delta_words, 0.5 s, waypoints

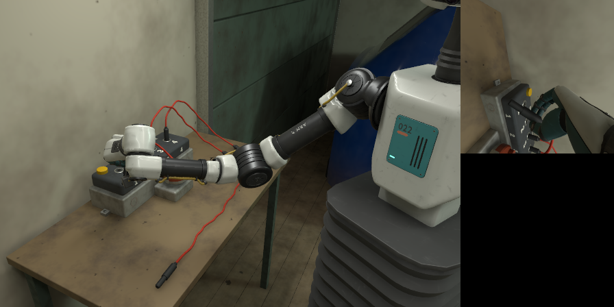R -292 533 936, 12 70 71, -98 -1 17, 12, tips 15 33 124, 23 60 125, 6 61 125, -10 43 56, -22 41 51. Base. Camera 1567, 1 47 88, 100 -3 0

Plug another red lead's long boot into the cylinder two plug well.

R left 20 up 8 away 145 tipaway 34 ccw 11 tipright 3 close 12t502520493i499489496m500492497r500500500l501500501 B500500500
